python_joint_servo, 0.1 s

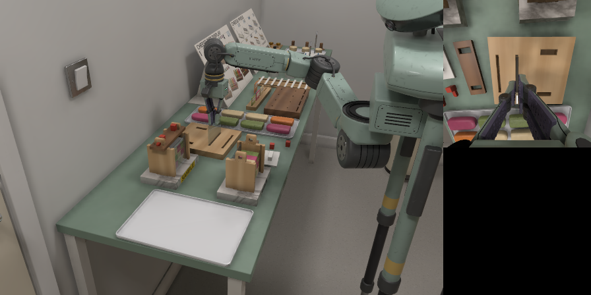R joints 71 103 -79 91 -77 100 -64, 714 -212 99, 0 1 -100, 100 -6 0, 4. Torso joints 618. Base. Camera 287 972 694, 28 -83 -49, -95 -32 0
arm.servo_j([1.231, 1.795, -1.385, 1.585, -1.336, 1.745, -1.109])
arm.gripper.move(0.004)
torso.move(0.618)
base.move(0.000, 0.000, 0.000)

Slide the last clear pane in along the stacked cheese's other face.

arm.servo_j([1.228, 1.810, -1.372, 1.572, -1.323, 1.760, -1.113])
arm.gripper.move(0.000)
